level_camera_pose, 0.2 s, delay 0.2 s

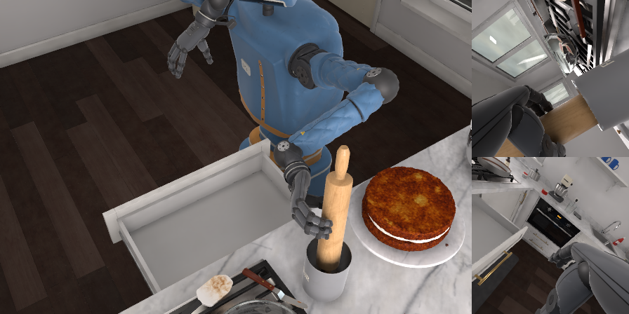R -149 926 1267, -1 100 0, -85 -1 -52, 96, tips 17 -13 122, 29 106 123, 6 107 125, -18 107 121. L 199 927 665, 78 9 -62, 61 15 78, 49, tips 17 -12 124, 26 -78 125, 6 -78 124, -15 -78 121. Camera 1291, -1 73 69, 100 2 0
R463732567499600500415499448096t500500500i500500500m500500500r500500500 L550732416578509438561515578049t500500500i500500500m500500500r500500500

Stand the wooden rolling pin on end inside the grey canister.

L550732416578509438561515578051t500502500i500498500m500498500r500499500
